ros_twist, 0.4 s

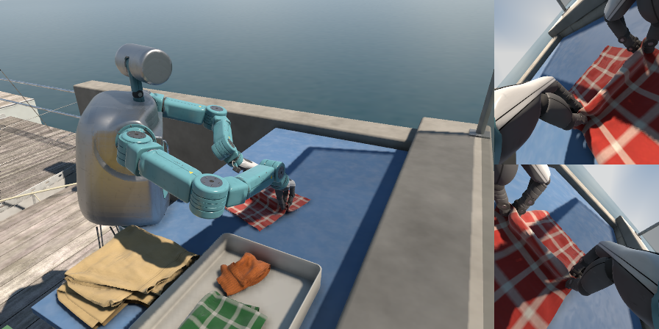R 571 -214 36, 2 2 -100, 76 64 3, 0, tips 15 33 125, 21 48 125, 5 49 126. L 482 -64 37, 2 1 -100, -93 -37 -3, 0, tips 15 -34 125, 21 -48 125, 5 -47 126. Base. Camera 233 -1238 752, 17 87 -46, 98 -21 -3

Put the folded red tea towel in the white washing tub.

right_twist: {linear: {x: 0.002, y: 0.003, z: 0.086}, angular: {x: 0.04, y: -0.07, z: 0.00}}
right_gripper: {position: 0.000}
right_thumb: {thumb_x: 0.000, thumb_y: 0.000, thumb_z: 0.000}
right_index: {index_x: 0.000, index_y: 0.000, index_z: 0.000}
right_middle: {middle_x: 0.000, middle_y: 0.000, middle_z: 0.000}
left_twist: {linear: {x: 0.003, y: 0.001, z: 0.085}, angular: {x: 0.05, y: -0.07, z: 0.00}}
left_gripper: {position: 0.000}
left_thumb: {thumb_x: 0.000, thumb_y: 0.000, thumb_z: 0.000}
left_index: {index_x: 0.000, index_y: 0.000, index_z: 0.000}
left_middle: {middle_x: 0.000, middle_y: 0.000, middle_z: 0.000}
cmd_vel: {linear: {x: 0.000, y: 0.000}, angular: {z: 0.000}}
